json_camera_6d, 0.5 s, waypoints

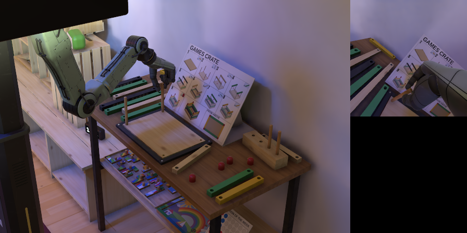R -57 -129 2415, 2 86 50, 81 -31 50, 5, tips 19 38 149, 22 74 150, 8 52 89, -13 48 79. Base. Camera 1289, 0 -85 -52
{"arm": {"position": [-0.057, -0.129, 2.415], "rotation": [-0.585, -0.398, 0.706, 0.811, -0.307, 0.498], "gripper": 0.005, "thumb": [0.019, 0.038, 0.149], "index": [0.022, 0.074, 0.150], "middle": [0.008, 0.052, 0.089], "ring": [-0.013, 0.048, 0.079]}, "base": [0.000, 0.000, 0.000]}

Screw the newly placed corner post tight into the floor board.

{"arm": {"position": [-0.052, -0.128, 2.414], "rotation": [-0.585, -0.420, 0.694, 0.811, -0.305, 0.499], "gripper": 0.005, "thumb": [0.019, 0.038, 0.149], "index": [0.021, 0.074, 0.150], "middle": [0.008, 0.052, 0.089], "ring": [-0.013, 0.048, 0.079]}, "base": [0.000, 0.000, 0.000]}
